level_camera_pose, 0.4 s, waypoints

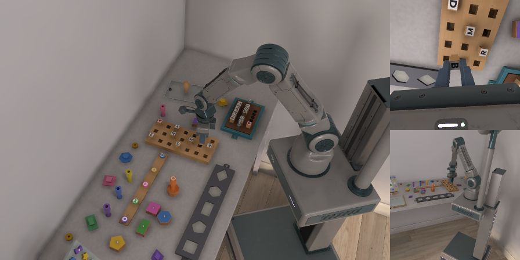R 93 1309 1096, 0 100 0, 12 0 99, 18. Base. Camera 1413, 4 75 66, 100 -5 0
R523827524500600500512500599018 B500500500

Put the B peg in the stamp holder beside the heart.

R543826539500600500468500595000
